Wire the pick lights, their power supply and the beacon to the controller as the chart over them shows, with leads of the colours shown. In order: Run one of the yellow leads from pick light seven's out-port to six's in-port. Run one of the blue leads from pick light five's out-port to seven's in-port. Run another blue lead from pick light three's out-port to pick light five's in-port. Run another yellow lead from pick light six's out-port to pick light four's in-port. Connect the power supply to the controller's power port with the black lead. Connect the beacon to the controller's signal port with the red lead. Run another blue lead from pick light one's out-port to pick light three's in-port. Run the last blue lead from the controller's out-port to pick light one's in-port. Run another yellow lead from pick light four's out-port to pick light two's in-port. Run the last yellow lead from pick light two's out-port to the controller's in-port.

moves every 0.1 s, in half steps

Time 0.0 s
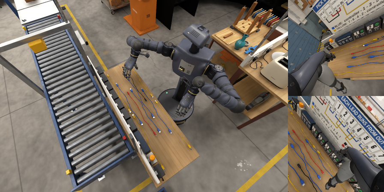C560 R475726432500600500440500420096t515488623i521606624m504606625r487607622l472604602e471719518 L564732359500600500560500580096t515512623i521394624m504394625r487393622l472396602e649714351

hold
R500494500 L500494500
R500482500e500482500 L500482500e500482500
R500466500e500464500 L500466500e500464500
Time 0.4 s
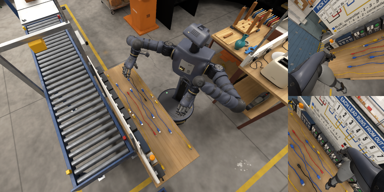C560 R475723432500600500440500420096t515488623i521606624m504606625r487607622l472604602e470718518 L564729359500600500560500580096t515512623i521394624m504394625r487393622l472396602e649712351

R501452501e500454500 L501452501e500454500
R501446501e500452497 L501448501e499452501
R500452500e499458496 L501452501e499458501
R500462500e500464497 L500460500e500462500
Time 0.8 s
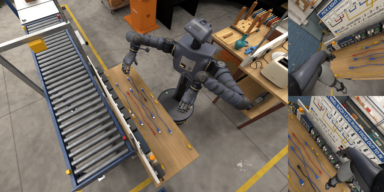C560 R475713432500600500440500420096t515488623i521606624m504606625r487607622l472604602e470708517 L565719359500600500560500580096t515512623i521394624m504394625r487393622l472396602e649702351

R500466500e500464500 L499466499e500464500
R500474500e500466506 L500474500e501468499
R500488500e501478507 L501488501e501482499
hold
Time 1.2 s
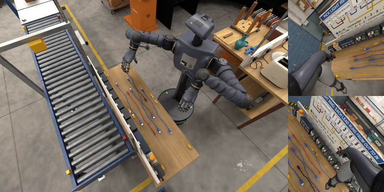C560 R475708432500600500440500420096t515488623i521606624m504606625r487607622l472604602e471701518 L565714359500600500560500580096t515512623i521394624m504394625r487393622l472396602e649696351

R500500500
hold
L499498499
L500498500
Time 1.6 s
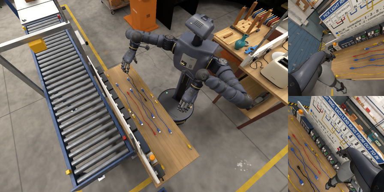C560 R475708432500600500440500420096t515488623i521606624m504606625r487607622l472604602e471701518 L564714359500600500560500580096t515512623i521394624m504394625r487393622l472396602e649696351

Li499500500m500508500r500503501
Li497500500m500530494r500525500l501510505
Li495500500m501553474r501555484l504540505
Li495500500m502551454r502558458l507562483
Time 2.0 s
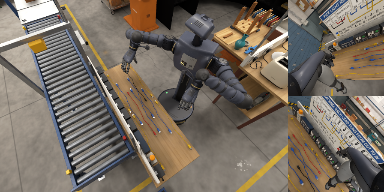C560 R475708432500600500440500420096t515488623i521606624m504606625r487607622l472604602e471701518 L564714359500600500560500580080t515512623i517395624m505439609r488437614l474424610e649696351

Lm502529458r502537446l506551456
Lr501512463l503523457
Lm500501492r501501485l500502474
Ll500500494
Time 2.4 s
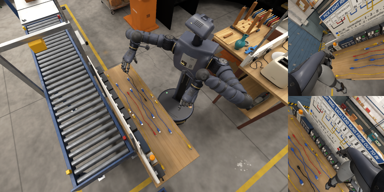C560 R475708432500600500440500420096t515488623i521606624m504606625r487607622l472604602e471701518 L564714359500600500560500580072t515512623i515395624m506456575r490460567l478461562e649696351

Lm500500499r500500498l501500498
Ri499500500m500493500r500499500 Lr500500499l501500498
Ri497500500m500467494r500480501l501492504
Ri495500500m501445473r501448487l503463506
Ri495500500m502450457r502438457l507439486
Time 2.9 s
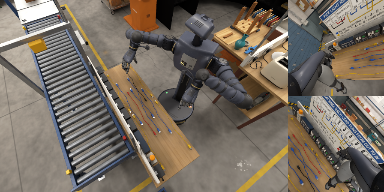C560 R475708432500600500440500420085t515488623i518605624m504571617r488581621l473591608e471701518 L564714359500600500560500580072t515512623i515395624m506456575r490460566l479461560e649696351

Rm502473461r502459447l506447460
Rl504474456
Rm501497492r501499488l500497474
Rm500499495r500500498l500500492
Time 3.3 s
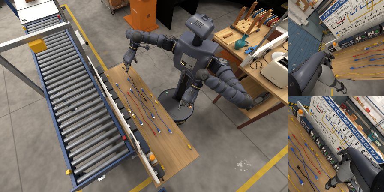C560 R475708432500600500440500420072t515488623i515605624m506543578r490540569l478538565e471701518 L564714359500600500560500580072t515512623i515395624m506456575r490460566l479461560e649696351

Rm500500496r500500498l501500498
Rr500500496l501500496 L499500501
Rr500500498l500501497 L497502503503500503500
Rr500500498l500500498 L494504508507498504500
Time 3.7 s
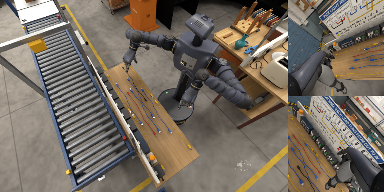C560 R475708432500600500440500420072t515488623i515605624m506543574r490540567l479539561e471701518 L564714359500600500560500580072t515512623i515395624m506456575r490460566l479461560e649696351

Rl500500499 L490508512510496507500e501496501
L485510517514496509500e501496501
L482512522518496510500e500502500
L480514528521494513500e500504500
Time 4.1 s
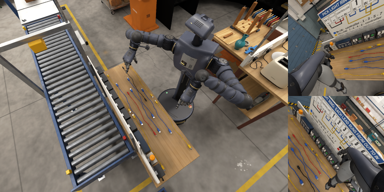C560 R475708432500600500440500420072t515488623i515605624m506544574r490540566l479539560e471701518 L561716362494599509558496582072t515512623i515395624m506456575r490460566l479461560e649696351

L477516533525492515500e501506499
L475516538531490515500e501506499
L473516542535488516500e503502500
L472514546539486515500e503500500
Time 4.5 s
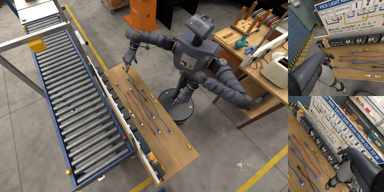C560 R475708432500600500440500420072t515488623i515605624m506544574r490540566l479539560e471701518 L555720372480593531552483583072t515512623i515395624m506456575r490460566l479461560e649697351

L472512552545482515500e504504499
L472510554551480515500e501510499
L473508556555476514500e504508499
L473504556562474513500e503508500
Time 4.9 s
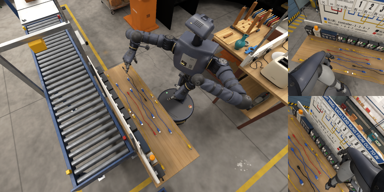C560 R475708432500600500440500420072t515488623i515605624m506544574r490540566l479539560e471701518 L548721385464573558543458580072t515512623i515395624m506456575r490460566l479461560e649698351

L473498556568470510500e506504500
L473494553572468506500e503506500
L473490550576466502500e501510499
L475488546582462499500e503508500
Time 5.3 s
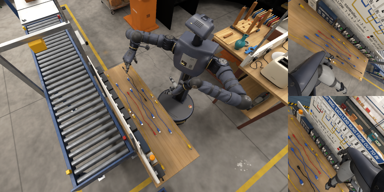C560 R475708432500600500440500420072t515488623i515605624m506544574r490540566l479539560e471701518 L541719398444534576529422556072t515512623i515395624m506456575r490460566l479461560e650700350

L476484539586460495500e506508500
L478482529591458491500e506510500
L477480519596456488500e506510500
L477480511599456485500e510510499
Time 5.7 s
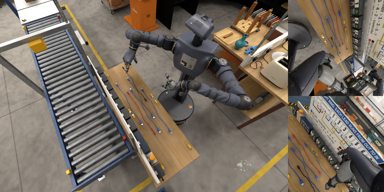C560 R475708432500600500440500420072t515488623i515605624m506544574r490540566l479539560e471701518 L534713404422489561514401500072t515512623i515395624m506456575r490460566l479461560e651701350

L480482500602456486500e507510502
L483484488604458487500e510512502
L488486478602460488500e514512500
L494488470599460491500e513510502
